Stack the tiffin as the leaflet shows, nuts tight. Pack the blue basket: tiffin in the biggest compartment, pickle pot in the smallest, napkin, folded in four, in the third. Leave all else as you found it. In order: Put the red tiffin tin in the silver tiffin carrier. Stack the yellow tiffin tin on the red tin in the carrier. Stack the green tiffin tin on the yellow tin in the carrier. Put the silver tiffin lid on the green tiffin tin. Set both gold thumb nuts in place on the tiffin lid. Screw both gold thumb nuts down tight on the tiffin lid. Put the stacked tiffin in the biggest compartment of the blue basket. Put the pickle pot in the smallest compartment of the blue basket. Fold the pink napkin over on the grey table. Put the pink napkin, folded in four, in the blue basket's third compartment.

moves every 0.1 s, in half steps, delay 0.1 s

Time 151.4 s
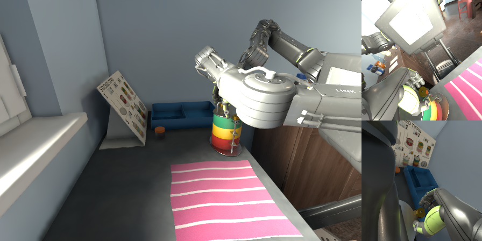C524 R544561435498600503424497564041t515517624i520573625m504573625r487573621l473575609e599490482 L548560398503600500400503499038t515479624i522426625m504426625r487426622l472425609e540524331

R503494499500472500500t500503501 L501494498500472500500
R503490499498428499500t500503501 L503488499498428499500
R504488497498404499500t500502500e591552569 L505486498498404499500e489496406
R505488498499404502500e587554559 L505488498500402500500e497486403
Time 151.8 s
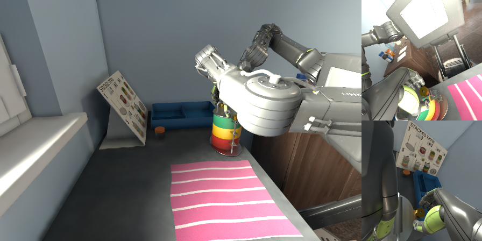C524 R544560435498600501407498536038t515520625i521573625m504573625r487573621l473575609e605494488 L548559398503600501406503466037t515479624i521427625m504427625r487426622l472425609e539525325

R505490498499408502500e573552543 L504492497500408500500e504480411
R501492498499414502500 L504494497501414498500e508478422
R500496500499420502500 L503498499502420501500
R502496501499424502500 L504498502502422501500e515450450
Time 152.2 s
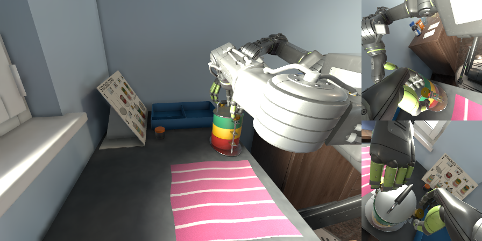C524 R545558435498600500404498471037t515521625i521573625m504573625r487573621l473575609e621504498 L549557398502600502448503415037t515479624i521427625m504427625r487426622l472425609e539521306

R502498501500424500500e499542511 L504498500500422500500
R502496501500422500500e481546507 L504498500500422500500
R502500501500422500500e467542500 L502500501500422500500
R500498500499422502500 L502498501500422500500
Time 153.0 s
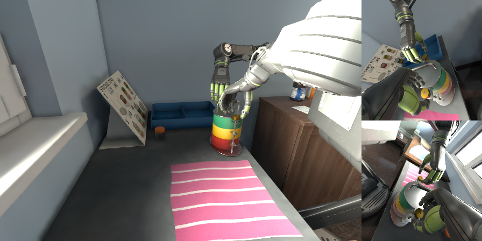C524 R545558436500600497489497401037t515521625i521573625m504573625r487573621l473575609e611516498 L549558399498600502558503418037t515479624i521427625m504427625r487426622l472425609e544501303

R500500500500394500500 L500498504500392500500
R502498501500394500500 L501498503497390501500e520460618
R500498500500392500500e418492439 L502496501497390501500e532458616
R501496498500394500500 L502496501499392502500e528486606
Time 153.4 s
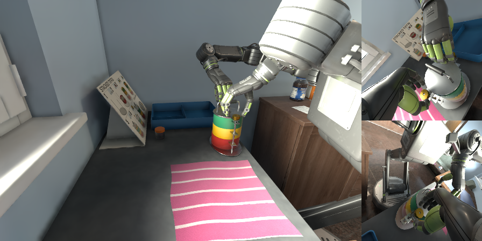C524 R544558437503600497562496422037t515521625i521573625m504573625r487573621l473575609e593516489 L549558400497600501599503483037t515479624i521427625m504427625r487426622l472425609e545496323

R499496497502400501500e440486443 L503498499499398502500
R498498499503416499500e460458448 L503500499498414499500
R500498500503452499500 L501498498498452499500
L504498497500484500500
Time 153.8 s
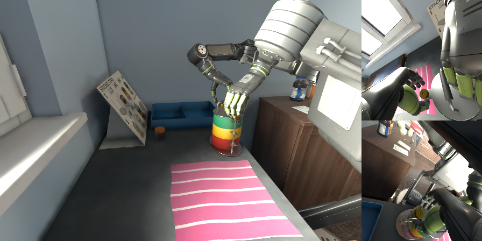C524 R544558437505600499597495477037t515521625i521573625m504573625r487573621l473575609e580512477 L548558401497600498587503549037t515479624i521427625m504427625r487426622l472425609e550495342

hold
hold
R499502497501500503500t500509500i500492500m500492500r500492500l500492500e501492498 L502504496500502500500t500493501i500508500m500509500r500509500l500509500
R498506495500498504500t500512500i500488500m500488500r500488500l500489500e503490499 L502510492t500489501i500512500m500512500r500512500l500512500
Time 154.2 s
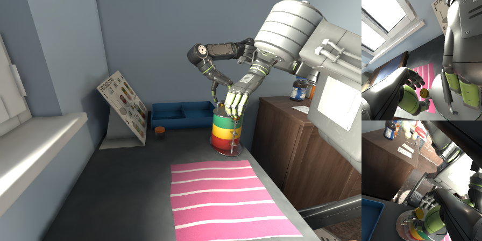C524 R544558437504600499598496479037t515521625i521573625m504573625r487573621l473575609e580510476 L549558401497600498586504551037t515479624i521427625m504427625r487426622l472425609e550495344

R500506496t500503499i500499500m500499500r500494500l500494500e501490498 L503510493500502500500t500489500m500508500r500506499l500505500
R501506498t501512496i500495498m501498499r500496500l500496500e501492498 L504508497t501494498i499502499m500501499r500504499l500503500
R501504498t502524491i500488496m501495497 L503506499t502484494i499506497m500503497
Rt503531487i499483494m501491497 Lt503473488i499513494m500508496
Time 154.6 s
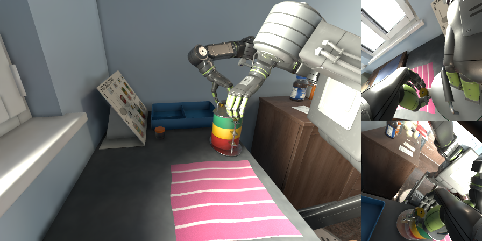C524 R544560436503600499598497480021t515531623i521566625m504568625r487564621l472566609e580508475 L549559400497600498586504550021t515471624i521435625m504434626r487436621l472434609e550496343

R503500499m500491497 Lt503472488i499515494
R504502497t503529488i499483495m500490497r500499500l500499500 L502502496t503471488i499517494m500511496r500502500l500502500
hold
R504500497
Rt504529487
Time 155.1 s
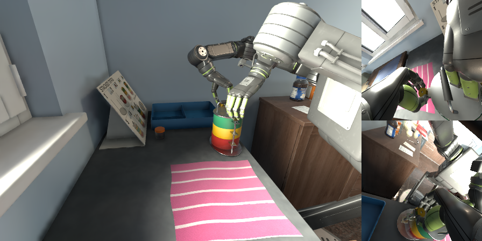C524 R544560436503600499598497480018t515532623i521565625m503567625r487562621l472564609e580508475 L549560400497600498586504550018t515468623i521436624m503434625r487439621l472437609e550496343

R504500497500504500500 L502500496498502499500
R504500497500518500500 L502500496498514499500
R504500497500536500500 L502500496500526500500
R504500497500544500500e521498521 L504500497502532501500
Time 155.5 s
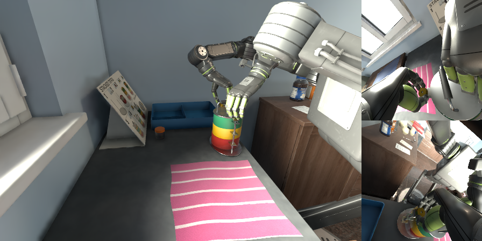C524 R544560437503600499596497472018t515533623i522565625m503567625r487562621l472564609e581508476 L549560400497600498590504544018t516468623i521436624m503434625r487439621l472437609e550496343

R504500497500546500500 L504500497500534500500t501472488
R504500495500546500500 L504500497501534498500
R504500495500546500500 L502500496501534498500
R504500495499546502500 L504500497500536500500t499473489i500518494
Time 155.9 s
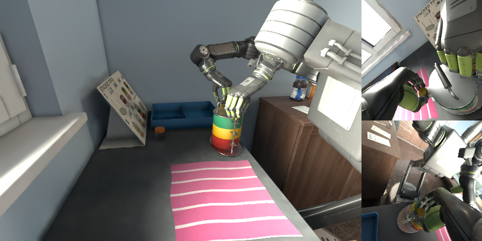C524 R544560437502600498581497442018t515533623i522565625m503567625r487562621l472564609e585508481 L549560400497600499598504521018t517468623i521436625m503435625r487439621l472437609e548495338

R504500495499546502500 L504500497500536500500
R504500495500546500500 L504500497501534498500
R503500495500542500500 L502500496501532498500
R503500495500528500500 L502500496502522501500
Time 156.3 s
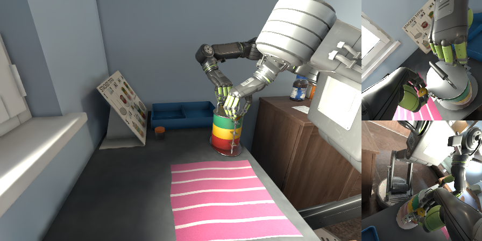C524 R545560437502600498558497418018t514532623i522565625m504567625r487562621l472564609e592509486 L550560400497600499600503496018t516468623i522436625m503434625r487439621l472437609e546496331

hold
L501500498500502500500
Rt507529487m501490496
R500500496499504502500 L504500497500504500500
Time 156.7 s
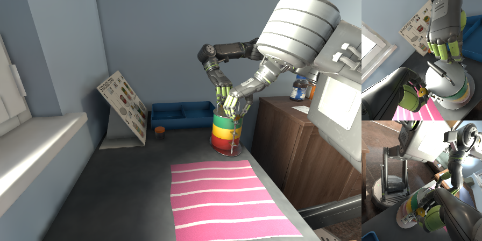C524 R545560437501600498551497414018t514532623i522565625m504567625r487562621l472564609e595510488 L550560400496600500599504490018t516468623i522436625m503434625r487439621l472437609e546496329

R501500494499520502500 L504502497501518498500
R503500495500536500500 L504504495501534498500
R503500495500544500500 L504502495501540498500
R503500495500548500500e543500522 L504502495501542498500e493506455
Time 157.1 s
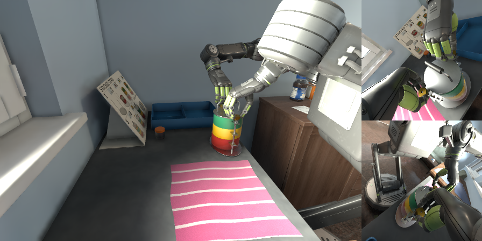C524 R545560436501600497535497407018t515532623i522565625m504567625r487562621l472564609e598510491 L550560400497600501597503474018t516468623i522436625m503434625r487439621l472437609e545497325

R503500495499548502500 L504502495501544498500t499473489m502511496
R503500495499548502500 L503502495500544500500
R501500494500548500500 L501502494500544500500m502513496
R501500494500546500500 L501502494501542498500
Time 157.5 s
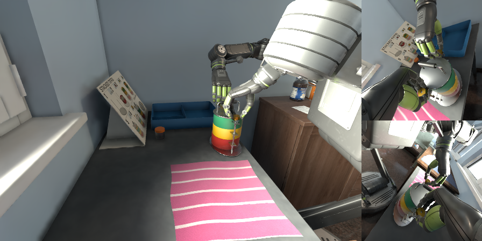C524 R545560436499600497502497400019t513532623i522564625m504567625r487562621l472564609e607510495 L550560399497600501584503446016t516467623i522438625m504433625r487439621l472437609e543499316

R501500494500530500500e526498510 L500502496501526498500
R498500495t509529487i498483493
R497500496499504502500 L501502498500502500500
hold
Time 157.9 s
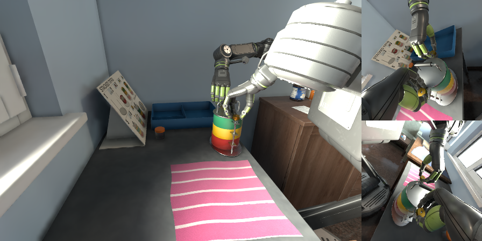C524 R545560436499600497485497401019t513532623i522564625m504567625r487562621l472564609e612510497 L550560399498600502575503434016t516467623i522438624m504433625r487439621l472437609e543501310

hold
R497500496500498500500t510530487i498484495 L500502496502516501500
R497500496500494500500 L501502494502532501500
R497500496500492500500 L501502494500538500500t498475489i498515494m501514494
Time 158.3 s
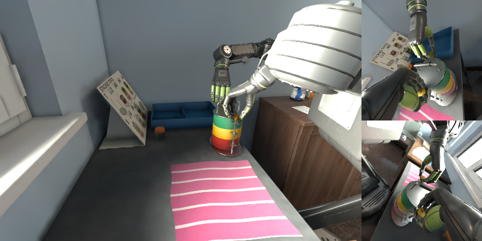C524 R545560436499600497486496401019t513532623i521564625m504567625r487562621l472564609e612510497 L550560399497600503570504428016t516467623i522438624m504433625r487439621l472437609e543502309

R497500496500492500500 L500502496501538498500e501514470
R499500497500492500500 L500502496501538498500
R499500497500494500500 L500502496500538500500
R499500497502494501500 L500502496500540500500
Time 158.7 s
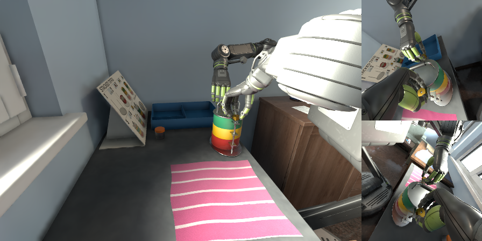C524 R545560436499600496493496400019t515532623i521565625m504567625r487562621l472564609e610511496 L550560399498600503548504412016t516467623i522438624m503434625r487439621l472437609e543505302

R499500497502494501500 L500502496500536500500
R499500497500496500500 L500502496501524498500
hold
L499502497500502500500t496475490
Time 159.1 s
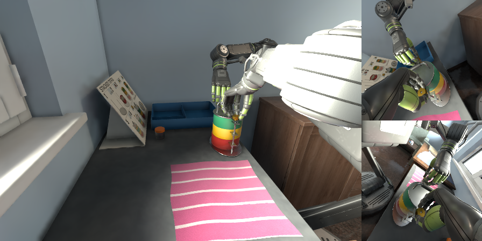C524 R545560436499600497497497400019t516532623i521565625m504567625r487562621l472564609e609511496 L550560398500600504529504404016t516467623i522438624m503434625r487439621l472437609e543508298

hold
hold
R499502497501496498500 L499502497500518500500
R497504496501492498500 L500502496500534500500
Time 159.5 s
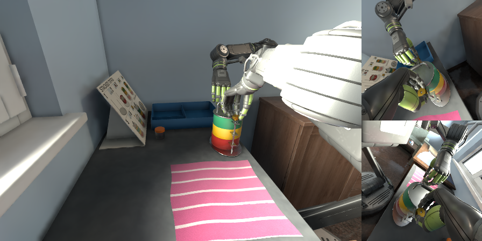C524 R545560436499600497498497400019t516532623i521565625m504567625r487562621l472564609e609511496 L550560398499600503528503404016t516467623i522438624m503434625r487439621l472437609e543508298

R497504496501490498500 L500502496500540500500e498516495
R499504497500490500500 L499502497500540500500
R499504497500490500500 L499502497502540501500
R499502497500490500500i499482493e492492494 L499502497502540501500
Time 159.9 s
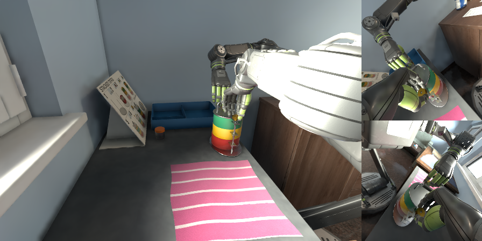C524 R545560436500600497506497400019t518532623i521565625m504566624r487562621l472564609e606511495 L550560398500600503500503400016t516467623i521439624m503434625r487439621l472437609e542511297

Re495492496 L499502497500526500500
Lt494475489i499514495
hold
Rt503529487m500492497
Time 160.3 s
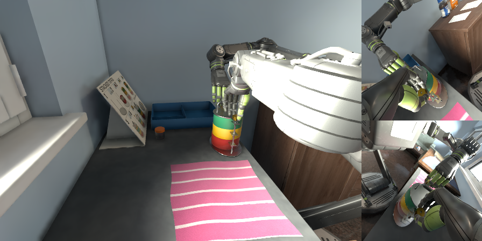C524 R545560436500600497509496401018t519532623i520565625m504566624r487562621l472564609e605510494 L550560398500600503486503401016t516467623i522439624m503434625r487439621l472437609e541515297

R501498498500500500500 L501498498500500500500
hold
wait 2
R501498498500500500500 L501498498500500500500
Rt502529488
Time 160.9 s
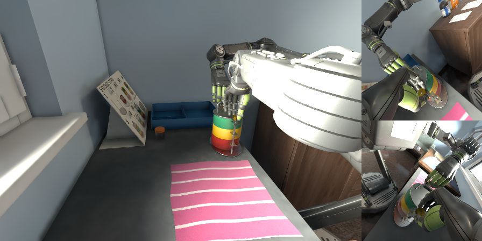C524 R545560436500600496510496401018t518532623i520565625m503566624r487562621l472564609e605510494 L550560398500600503487503401016t516467623i522439624m503434625r487439621l472437609e541515297

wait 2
Rt502527489i500482494 Lt495476490i499513495
Rt501513496i500491498m501496499 Lt496488496i499506498m501507498
R500502496t500499500i499500500m500501500 L501500498502504501500t500501500i500499500m500499500
R500504496502502501500t500498500i499502500m500502500r500503500l500503500 L501502498t500502500i500498500m500498500r500497500l500497500
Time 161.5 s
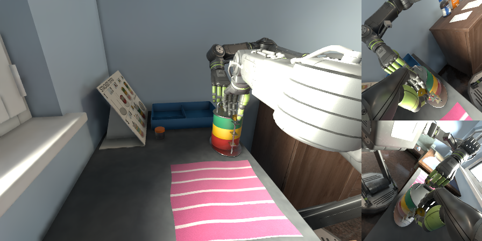C524 R545560436501600496510496401019t517532624i521566625m503566625r487562621l472564609e605510494 L550560398500600503487503401017t516468623i522438624m503434625r487439621l472437609e541515297

Rt500496500i499504500m500504500r500505500l500505500 Lt499504500i500496500m500496500r500495500l500495500
Rt499489500i500510500m500510500r500511500l500514500 L501500498501502498500t498512500i500489500m500490499r500489500l499486500
Rt498487500i501511500m500507500r500511500l500511500 Lt498514501i500488501m500491500r500488500l500488500
Rt498491500i501505500m501504500 Lt499509501i500492501m501496500
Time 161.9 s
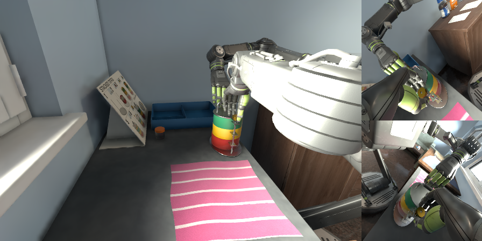C524 R544561436500600497509497400035t517524624i520574625m503573625r487570622l472574610e605510494 L550560398501600504485504401033t516476624i522430625m503426625r487431621l471427609e541515297

Rt499497501i501499500
R503496499 Li499500500
Lt500499500m500501500
R501492498 L501494498
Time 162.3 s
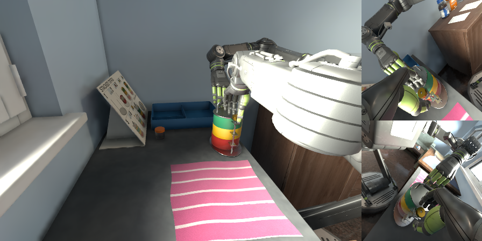C524 R545560436500600497509497400042t516518625i521575625m504575625r487575621l472577610e605510494 L550560398501600504485504401043t515482624i521425625m504424625r487425621l472423609e541516297

R502486496 L501486498
R503470495 L499476493500496500500
R503454493 L494466484499488502500
R504436478 L486472465499472502500
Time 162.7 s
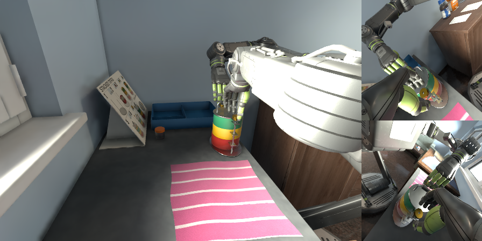C524 R545556436500600497509497400042t516518625i521575625m504575625r487575621l472577609e606509494 L550557397501600503487503401041t515482624i521425625m504425625r487425621l472423609e542514297

R508424455503498499500e484464482 L476490442500452500500
R511440434504496500500e479458475 L470506428498440499500
R512472426504494500500e476468476 L467510425498438499500
R513498435 L466510427498438499500
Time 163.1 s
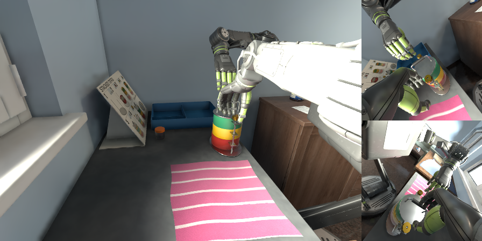C524 R546544425500600499511499401042t516518625i521575625m504575625r487575621l472577609e603502491 L544556385499600503523503403041t515482624i521425625m504425625r487425621l472423609e546509286

R509506453502498501500 L466508431498438499500
R506508474 L467510429498436499500
R505502489 L467510429497436501500e526494464
L467512429497438501500e523494469
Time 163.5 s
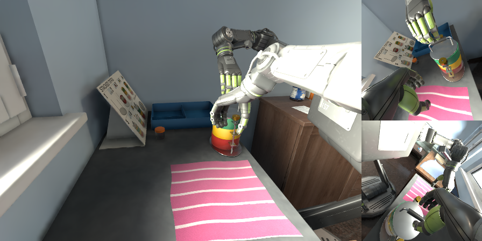C524 R548545417500600501513501401042t516518625i521575625m504575625r487575621l472577609e599500487 L536558369499600502565502424041t515482624i521425625m504425625r487425621l472423609e553508274

L467514429498440499500
L471518435499444497500
R500500500500498500500 L475518444498452499500
L482514458498462499500
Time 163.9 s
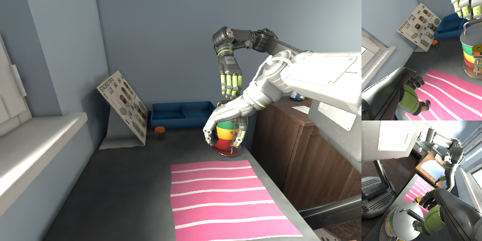C524 R548545417500600500513500401042t516518625i521575625m504575625r487575621l472577609e599500488 L529562355500600501591501458041t515482624i521425625m504425625r487425621l472423609e557509267

L488508470498472499500
L492504483498486499500
hold
hold
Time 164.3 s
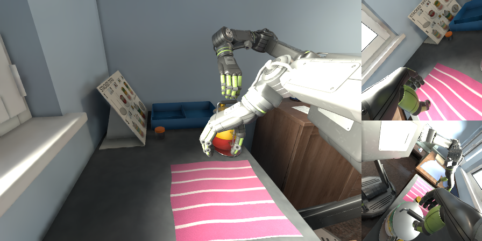C524 R548545417500600500514500401042t516518625i521575625m504575625r487575621l472577609e599500487 L526564349500600500597500474041t515482624i521425625m504425625r487425621l472423609e558510266

L502498501499500502500
hold
L503498499500500500500
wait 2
L502498501
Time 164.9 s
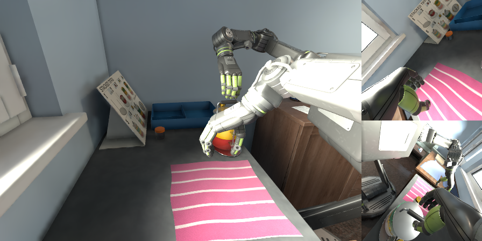C524 R548545417500600500514500401042t516518625i521575625m504575625r487575621l472577609e599500487 L526564349500600500597500474041t515482624i521425625m504425625r487425621l472423609e558510266

hold
hold
R502498501 L504498502
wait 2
R503502499t499503500i500499500r500499500
